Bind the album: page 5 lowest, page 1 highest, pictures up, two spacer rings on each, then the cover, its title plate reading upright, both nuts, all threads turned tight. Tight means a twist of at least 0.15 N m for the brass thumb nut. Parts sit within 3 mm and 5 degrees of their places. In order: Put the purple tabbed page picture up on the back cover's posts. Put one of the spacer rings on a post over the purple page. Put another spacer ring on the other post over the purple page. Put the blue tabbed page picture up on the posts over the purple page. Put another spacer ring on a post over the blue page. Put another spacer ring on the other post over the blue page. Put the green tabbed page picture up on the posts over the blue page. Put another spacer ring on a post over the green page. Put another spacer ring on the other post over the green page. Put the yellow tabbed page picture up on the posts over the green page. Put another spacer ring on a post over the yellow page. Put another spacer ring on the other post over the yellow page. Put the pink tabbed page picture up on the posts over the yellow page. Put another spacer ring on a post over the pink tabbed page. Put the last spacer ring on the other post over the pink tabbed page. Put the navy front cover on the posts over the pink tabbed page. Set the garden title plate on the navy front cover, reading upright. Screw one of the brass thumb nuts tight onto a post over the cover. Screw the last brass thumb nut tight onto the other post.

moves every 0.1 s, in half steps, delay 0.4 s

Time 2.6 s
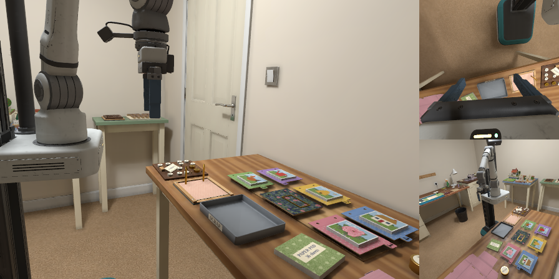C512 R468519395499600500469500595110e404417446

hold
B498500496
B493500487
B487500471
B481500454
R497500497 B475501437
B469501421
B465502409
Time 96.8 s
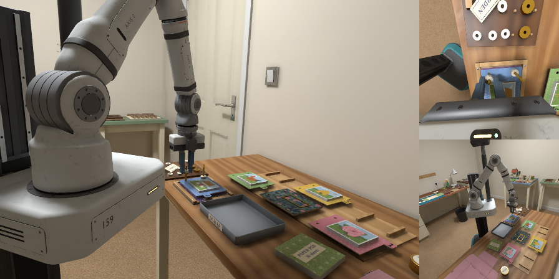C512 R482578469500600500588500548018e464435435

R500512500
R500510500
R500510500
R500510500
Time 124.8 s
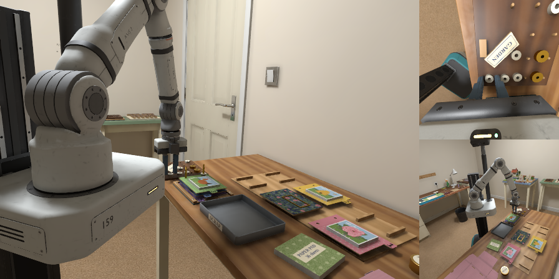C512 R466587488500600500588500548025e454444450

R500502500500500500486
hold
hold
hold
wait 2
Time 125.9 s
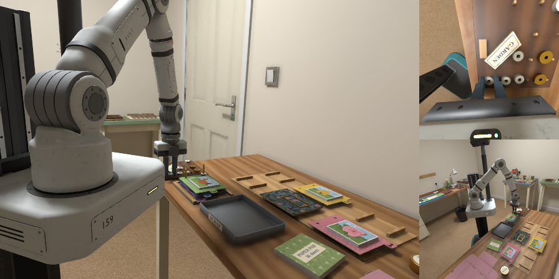C512 R466588488500600500588500548019e455446451

R537442458
R550454440
R558464432
R555474437
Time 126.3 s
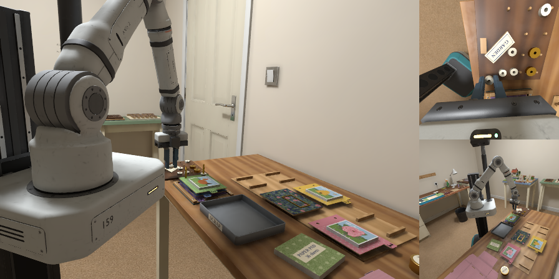C512 R467578486500600500588500548019e454440445

R546484448
R532496463
R517510480
R506514491
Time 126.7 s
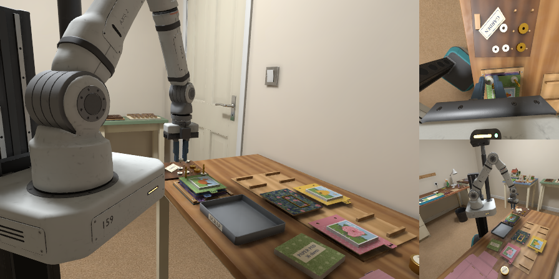C512 R479569472499600501588500548019e459430430

hold
hold
hold
hold
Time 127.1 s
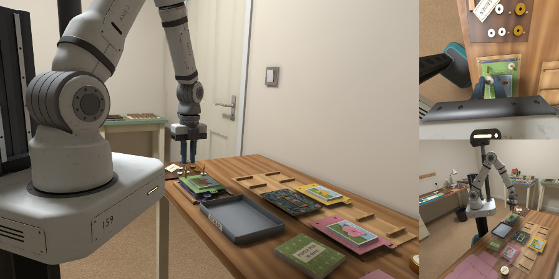C512 R484569466500600500588500548019e461429428

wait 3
R500500502
R497504505
R494506509
R494506509
R494506507
R494506507
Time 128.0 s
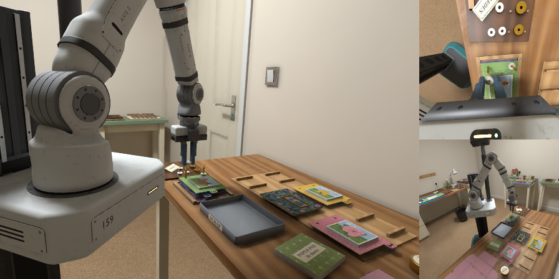C512 R484570466500600500588500548019e461430429

R497508505
R498510501
R500510500
R500510500
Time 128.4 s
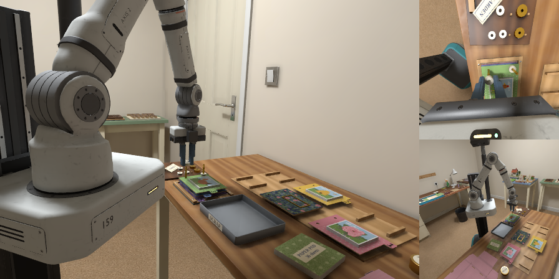C512 R483571468500600500588500548019e461431430

R500510500
R500512500
R500512500
R500512500
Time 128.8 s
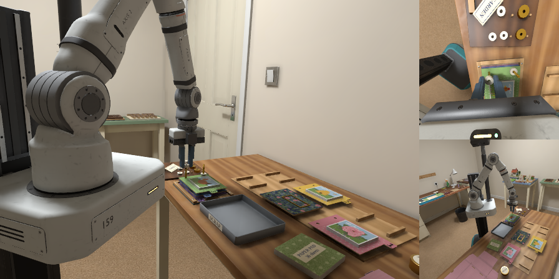C512 R482573469500600500588500548019e462432432

R500500500
hold
hold
hold
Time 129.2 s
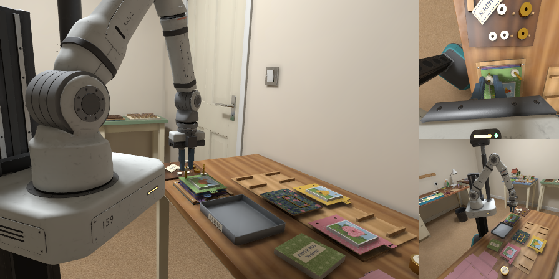C512 R482575469500600500588500548019e463433433

hold
hold
hold
hold
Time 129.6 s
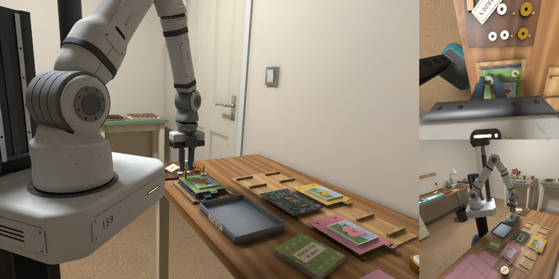C512 R482575469500600500588500548019e463433434

R498500501
R498500500
hold
R500500498
hold
R502500500
hold
R500502500
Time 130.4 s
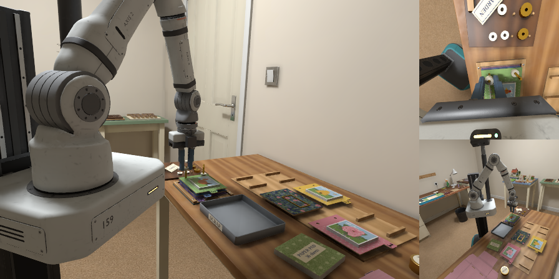C512 R482575469500600500588500548019e462433434

R500504500
R500506500
R500508500
R500510500
R500510500
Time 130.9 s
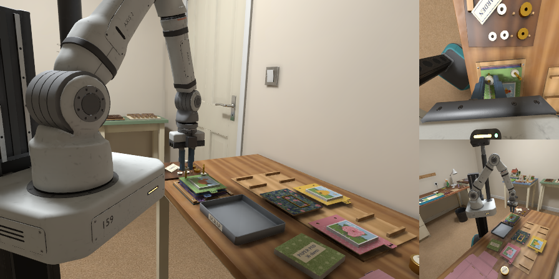C512 R482576469500600500588500548019e463434434

R500510500
R500510500
R500510500
R500510500
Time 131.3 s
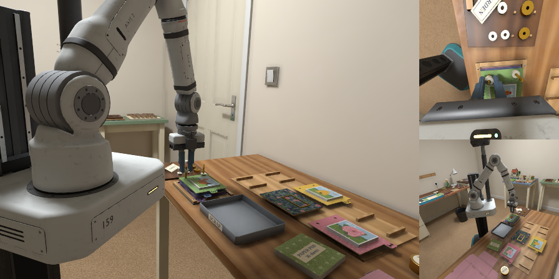C512 R482577469500600500588500548019e463435435

R500510500
R500510500
R500512500
R500510500
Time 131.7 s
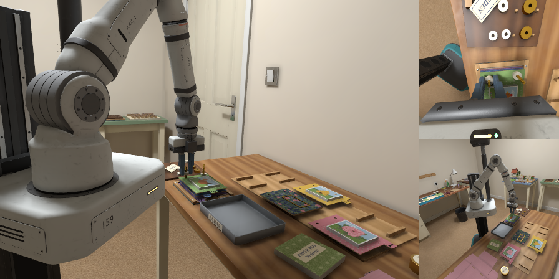C512 R482580469500600500588500548019e464436436

R500506500
hold
hold
hold
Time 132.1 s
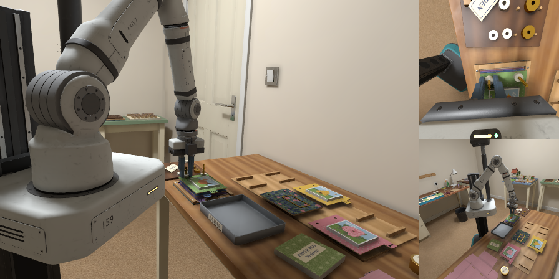C512 R482582469500600500588500548019e465438438

R500500500500500500540
R500500500500500500540
R500498500500500500540
R500498498500500500540
R500500498500500500540
R500500500500500500540
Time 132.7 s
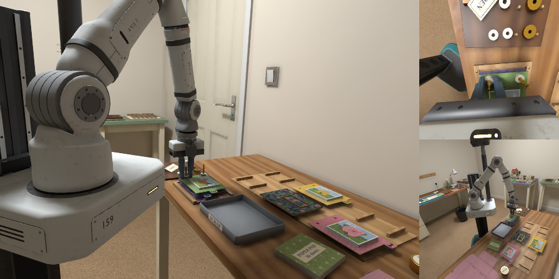C512 R482583469500600500588500548019e465438439

R500500500500500500535
hold
hold
hold
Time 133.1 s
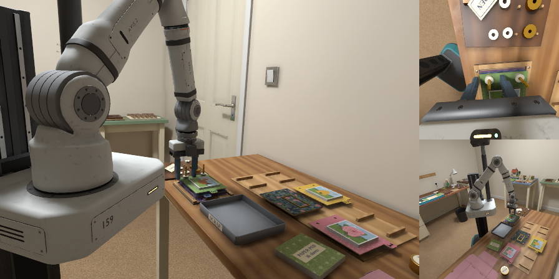C512 R482583469500600500588500548057e465438439

hold
hold
R500490500
R500472500
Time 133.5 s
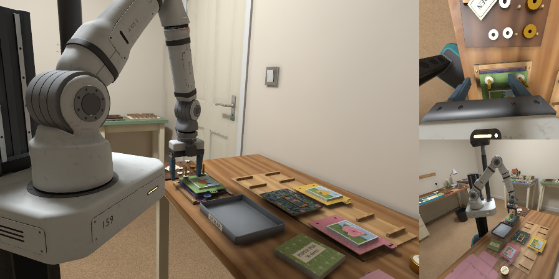C512 R482583469500600500588500548088e465438439

R500454500
R500442500
R513444499
R533456498
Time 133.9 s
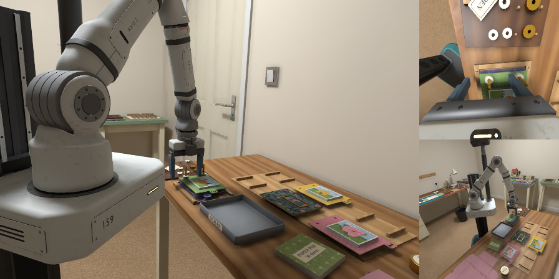C512 R482581469500600500588500548088e465438438

R563470495
R588484493
R601496490
R607504492
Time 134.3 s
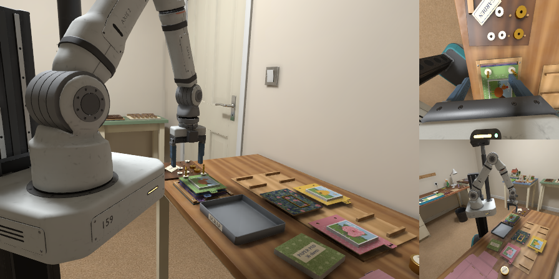C512 R484570469500600500588500548088e461431430

R609508492
R610508490
R610508490
R610508490
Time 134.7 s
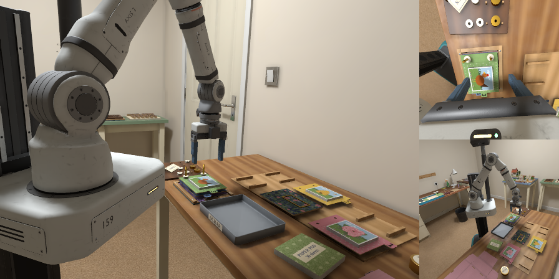C512 R503567467499600500588500548088e469431426

R608508490
R608508490
R607508492
R607510492
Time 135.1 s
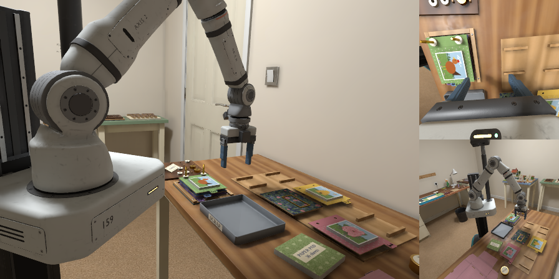C512 R527569465499600500588501548088e482438425

R607510492
R610508490
R610508490
R607510492
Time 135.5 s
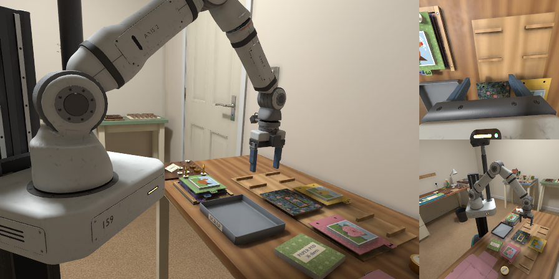C512 R550571462499600500588501548088e494447424

R597512491
R582514494
R559516494
R532518498
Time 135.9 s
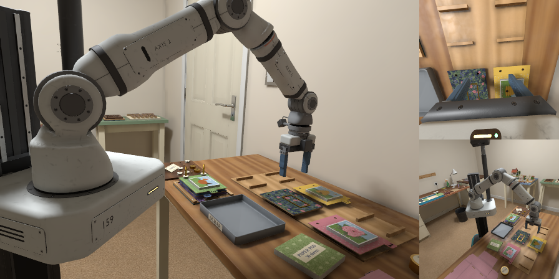C512 R574573460499600500588501548088e506459423

R513514499
hold
hold
R500500500
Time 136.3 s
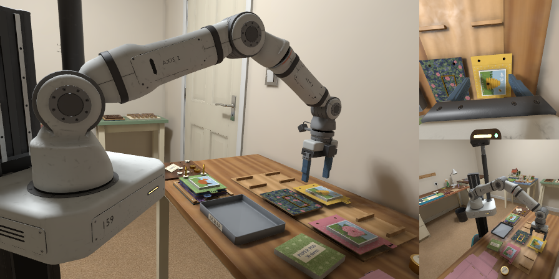C512 R590576459499600500588501548088e516474422

hold
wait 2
R501516502
R503534503
R504538501
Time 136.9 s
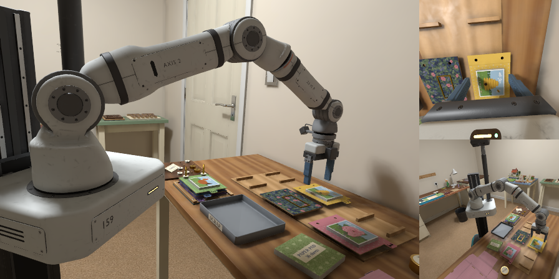C512 R590577459500600500588500548088e517476422

R502528500
R500516500
hold
hold
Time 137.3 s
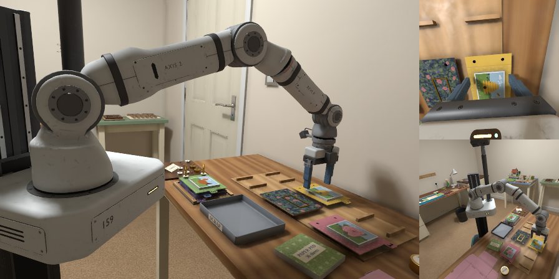C512 R591582459499600500588501548088e518479422

hold
hold
R500500500500500500477
hold
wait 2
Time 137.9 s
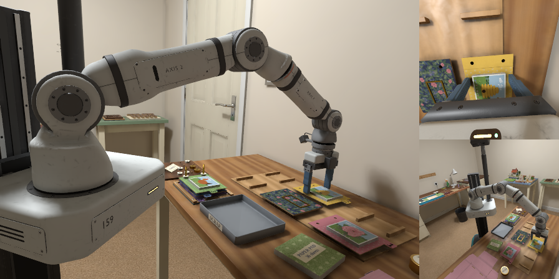C512 R591585459500600500588500548088e519482423

hold
hold
R498496500
R498482500
R496466499
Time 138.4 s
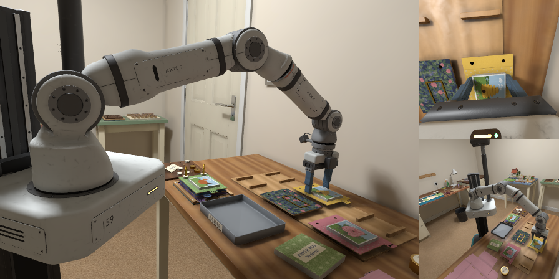C512 R591585459500600500588500548074e519482423

R478456499
R454456501
R428462500
R407472499
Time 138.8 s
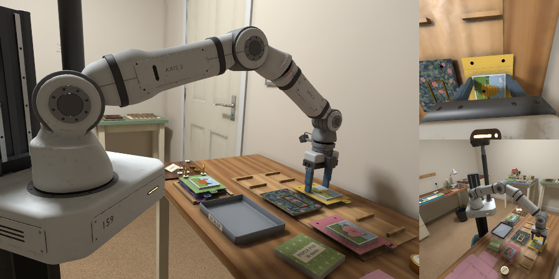C512 R591584459500600500588500548073e518481423

R397480499
R395484498
R393486500
R393488500
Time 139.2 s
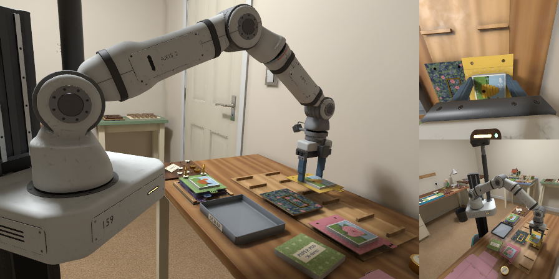C512 R582575459500600500588500548073e512468422

R395488500
R395488498
R395488498
R393490500
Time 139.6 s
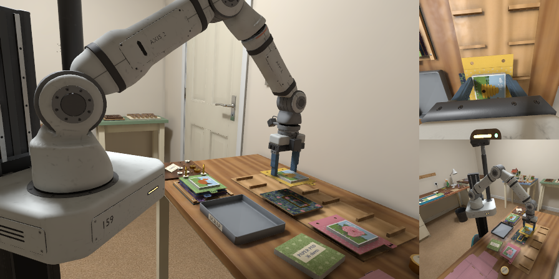C512 R559572459500600500588500548073e500451422

R393490500
R395488498
R397488499
R399492499
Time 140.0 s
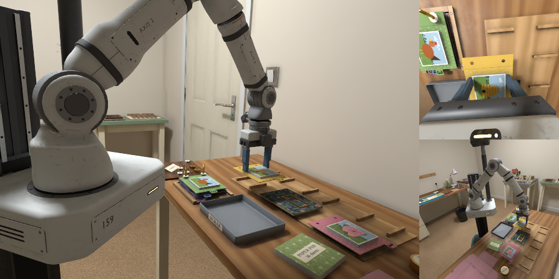C512 R536569459500600500588500548073e488440422

R411496500
R430500499
R455508499
R477512500
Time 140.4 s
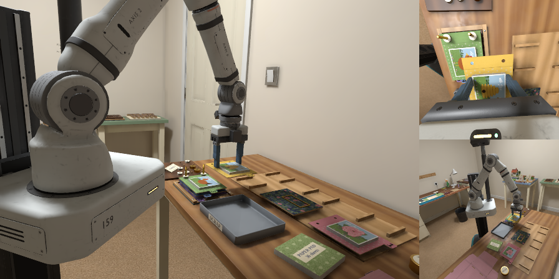C512 R513567459500600500588500548073e476432422

R492508500
hold
hold
hold
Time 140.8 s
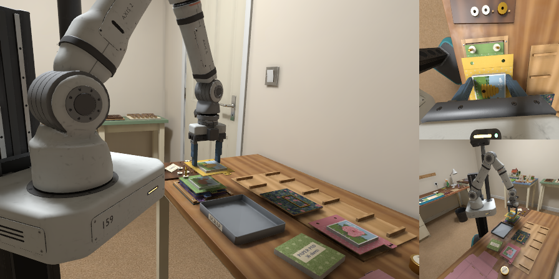C512 R498567459500600500588500548073e468429422

hold
R500500500
hold
hold
